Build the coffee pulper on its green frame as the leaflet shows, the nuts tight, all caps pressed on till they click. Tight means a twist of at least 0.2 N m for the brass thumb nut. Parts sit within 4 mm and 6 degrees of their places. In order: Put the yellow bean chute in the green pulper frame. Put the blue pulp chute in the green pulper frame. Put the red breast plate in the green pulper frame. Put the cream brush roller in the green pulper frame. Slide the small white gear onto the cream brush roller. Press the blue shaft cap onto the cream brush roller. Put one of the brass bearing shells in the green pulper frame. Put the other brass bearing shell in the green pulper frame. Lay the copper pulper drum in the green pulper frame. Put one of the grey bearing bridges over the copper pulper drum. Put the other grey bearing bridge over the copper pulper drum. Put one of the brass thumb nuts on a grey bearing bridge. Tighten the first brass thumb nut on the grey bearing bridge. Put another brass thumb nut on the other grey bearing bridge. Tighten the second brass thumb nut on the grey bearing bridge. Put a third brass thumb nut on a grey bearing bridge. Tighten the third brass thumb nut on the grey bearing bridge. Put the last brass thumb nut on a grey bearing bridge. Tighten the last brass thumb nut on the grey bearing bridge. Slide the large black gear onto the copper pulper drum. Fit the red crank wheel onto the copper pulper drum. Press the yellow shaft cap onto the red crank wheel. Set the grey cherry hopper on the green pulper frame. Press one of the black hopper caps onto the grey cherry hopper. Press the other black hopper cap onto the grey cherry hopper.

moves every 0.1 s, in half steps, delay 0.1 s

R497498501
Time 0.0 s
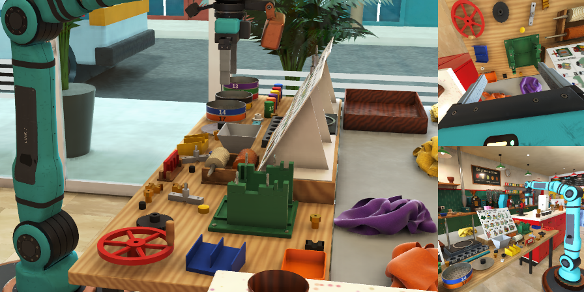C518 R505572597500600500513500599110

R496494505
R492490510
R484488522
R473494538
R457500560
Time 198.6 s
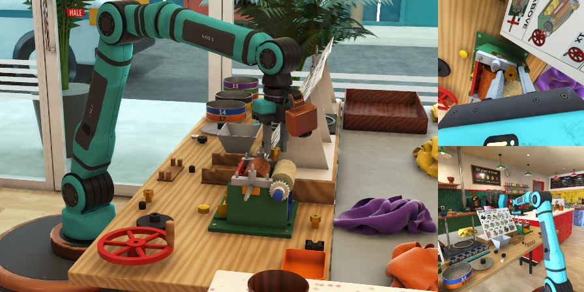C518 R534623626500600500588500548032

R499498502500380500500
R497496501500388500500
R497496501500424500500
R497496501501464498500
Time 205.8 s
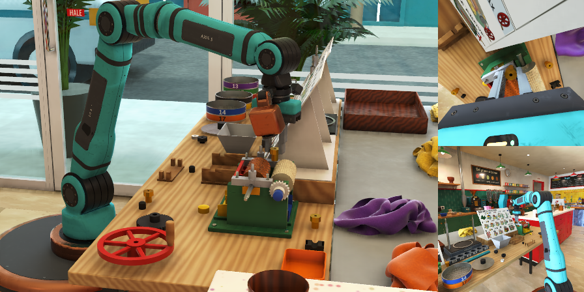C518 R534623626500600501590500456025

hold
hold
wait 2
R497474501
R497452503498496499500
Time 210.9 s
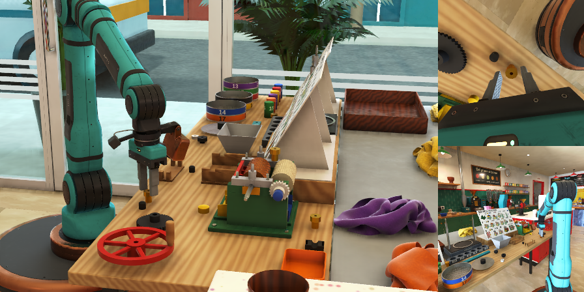C518 R455654634500600500439500580040

hold
R499496502500500500460
hold
hold
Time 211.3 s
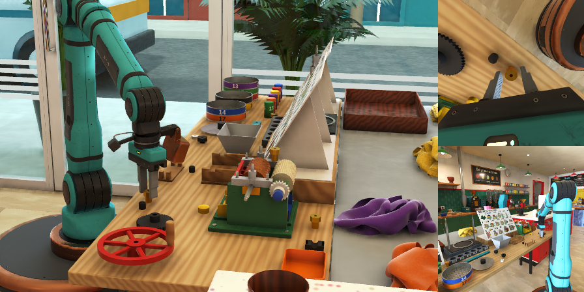C518 R455655635500600500439500580028

hold
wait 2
R499476502
R499454502
R500444500501496498500
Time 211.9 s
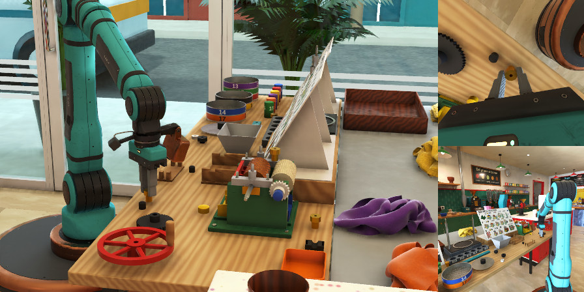C518 R455652634500600500439500580025

R505452497501494498500
R517462487500492500500
R533468477
R552466464500494500500
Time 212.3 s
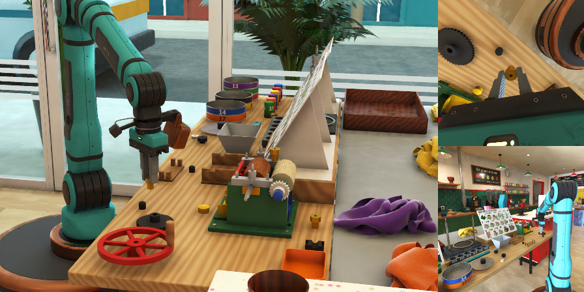C518 R457645633501600500437500577025

R565462456500488500500
R569458451500466500500
R568460453500442500500
R570460451498428499500
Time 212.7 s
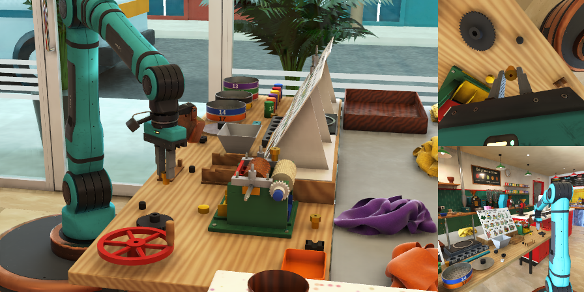C518 R469639625500600501427500568025

R576458449498422499500
R582454441498422499500
R587452438500422500500
R592450435500426500500
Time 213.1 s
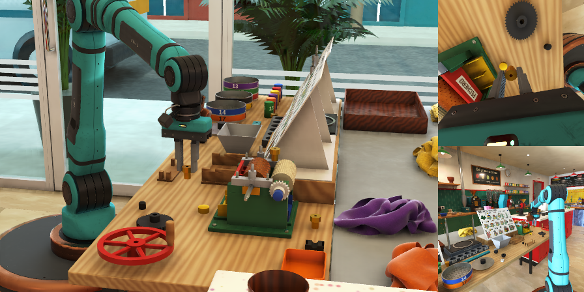C518 R483631615500600500403500525025

R593450434500428500500
R595450434501432498500
R590452437499436497500
R576458447499448497500
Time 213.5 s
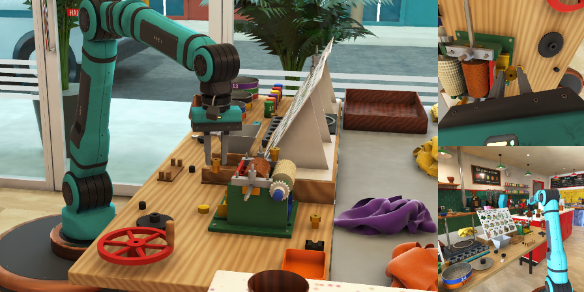C518 R500622602500600501402500480025

R557466460498460499500
R533478477498476499500
hold
R502496501
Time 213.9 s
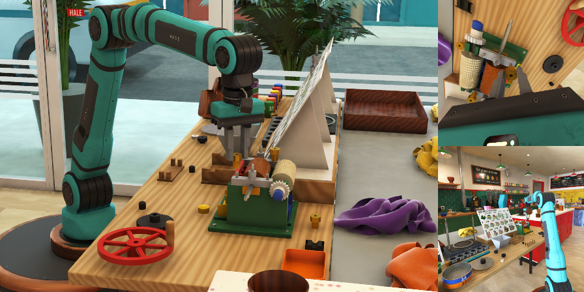C518 R510617595500600501409500458025

hold
R499498502
hold
hold
hold
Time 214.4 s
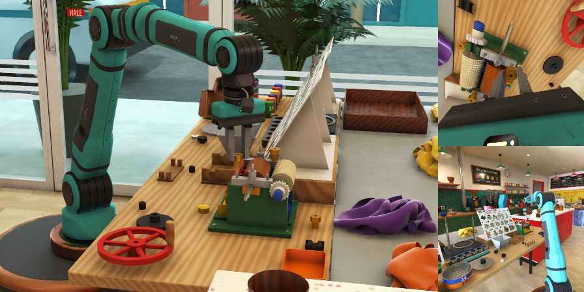C518 R510618595500600500409501458025

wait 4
R497498501
R497502501
R497512501
R497522503
R497526503
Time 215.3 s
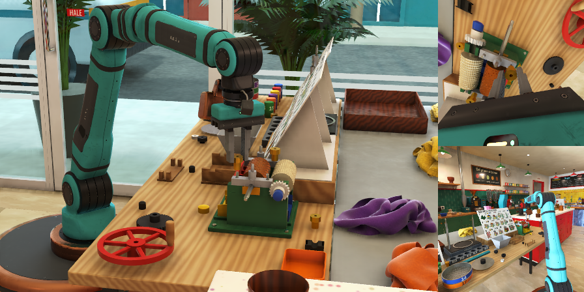C518 R510619595500600500409501458025

R499520502
R499510502
hold
R497500501
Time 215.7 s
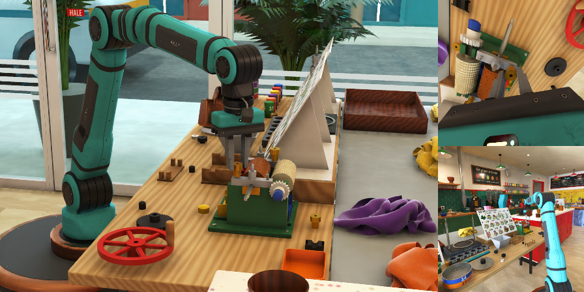C518 R510623595500600500409500458025

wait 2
R497500501499546502500
R497500501499594502500
R497500501500626500500
R497500501500632500500
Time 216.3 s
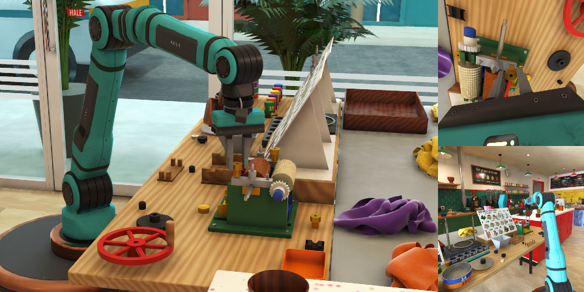C518 R510623595500600500402500481025

R497500501500632500500
R497500501500632500500
R499500502500632500500
R499500502500632500500
